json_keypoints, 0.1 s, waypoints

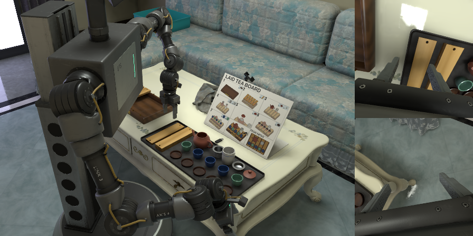R 559 -189 547, 47 14 -87, 13 -99 -9, 110. L 171 480 547, 1 0 -100, 81 -59 0, 65. Base. Camera 522 -1008 1505, -17 82 -54, 98 21 0
{"right": {"points": [501.8, -206.0, 651.7, 550.1, -124.6, 553.4, 567.0, -252.9, 541.4]}, "left": {"points": [170.5, 479.6, 666.9, 205.6, 454.7, 547.1, 137.0, 505.2, 546.7]}, "base": [0.0, 0.0, 0.000]}

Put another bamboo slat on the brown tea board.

{"right": {"points": [502.2, -205.7, 652.0, 550.4, -124.4, 553.6, 566.8, -252.8, 541.4]}, "left": {"points": [194.1, 454.9, 666.9, 228.9, 430.2, 546.9, 160.4, 480.9, 546.9]}}
